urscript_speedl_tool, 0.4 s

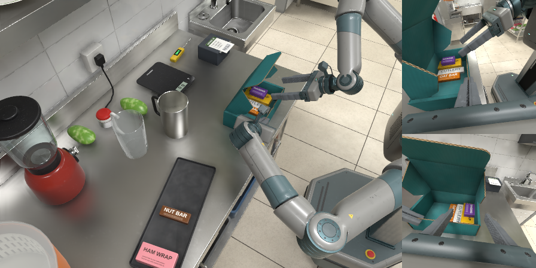R 298 859 889, -73 52 45, 53 0 85, 95. L 227 895 752, 42 57 71, 86 1 -51, 3. Base. Camera 968, -1 79 61, 100 1 0

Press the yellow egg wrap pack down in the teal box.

speedl(in_tool([0.001, 0.001, 0.000, 0.00, -0.06, 0.00]), a=5) # right
rq_move(65) # right
speedl(in_tool([-0.005, -0.002, -0.007, -0.01, 0.00, 0.01]), a=5) # left
rq_move(247) # left
set_base([0.000, 0.000, 0.000])
